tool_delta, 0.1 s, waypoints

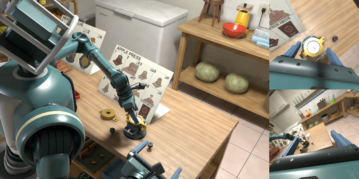R 120 592 544, 52 18 83, 78 28 -55, 110. L 71 836 1034, 44 90 2, 4 0 -100, 88. Base. Camera 949, 4 55 83, 100 -8 0

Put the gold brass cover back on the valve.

R501500500 L514500471500500500500 B500500500
